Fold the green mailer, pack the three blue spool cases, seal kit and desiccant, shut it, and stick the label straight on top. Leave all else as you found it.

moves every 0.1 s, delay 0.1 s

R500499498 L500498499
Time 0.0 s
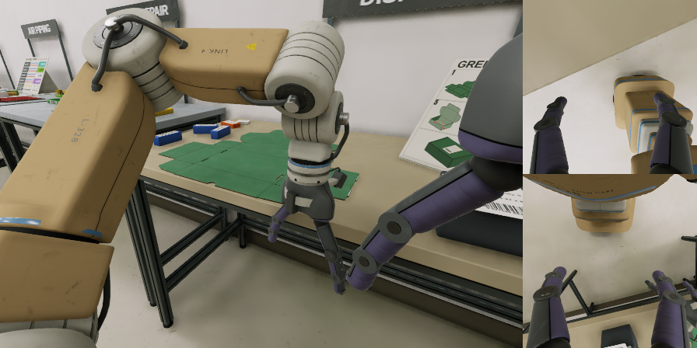C524 R530532267500600500437500577126t500426646i500574647e553493216 L518574330500600500563500422126t500575646i500426647e464499331 E551524

R500498498 L500497499
R499495498e499496499 L499494499e502497500
R499490498e496489497 L499490498e501494500
R499485498e496484496 L499485498e502490501
R500482498501500500500e496482497 L500482498e502487501
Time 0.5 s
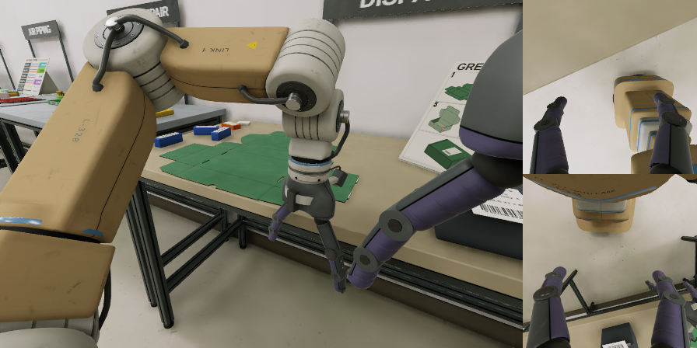C524 R530532267500600500437500577126t500426646i500574647e552492215 L519574331500600500563500423126t500575646i500426647e465500332 E551524

R500480498e496480497 L500480499e503485501
R500477498e497480498 L500476499501500500500e502483500
R500473498e498481500 L499471498501500499500e500479497
R500472499e498482501 L498467497501500498500e497476495
R499477498e498483501 L498470497501500498500e496477495
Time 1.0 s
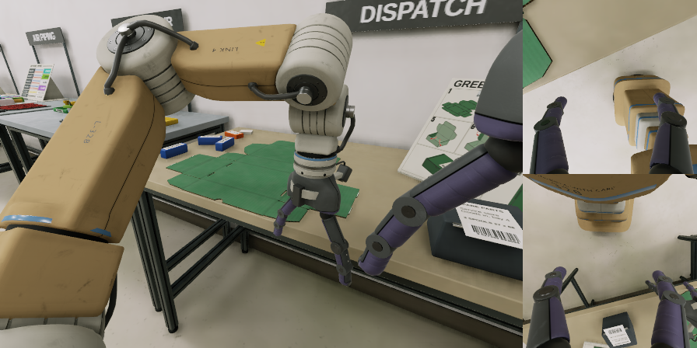C524 R533530269500600500437500577126t500426646i500574647e553492216 L521572333502600501563499422126t500575646i500426647e466500333 E551524

R499481498e498483501 L498474498501500499500e498479496
R500479498e497481500 L498474498502500499500e498478496
R499476498501500499500e496480499 L498472497502500498500e497477496
R497476496e495479498 L498472497e496477496
R496476495501500498500e495479498 L498472497501500499500e497477495
